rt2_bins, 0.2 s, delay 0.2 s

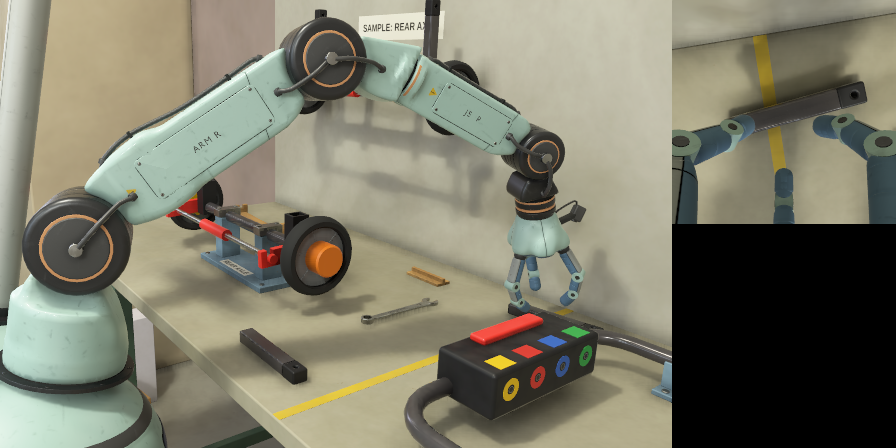R 625 -206 58, 26 0 -97, -59 -79 -16, 58, tips 0 -37 147, 32 19 147, -32 19 147. Base. Camera -219 -780 422, 57 78 -25, 81 -59 2

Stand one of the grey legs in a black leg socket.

0 131 130 129 132 140 92 150 128 128 128 128 128 128 128 128 128 128 128 128
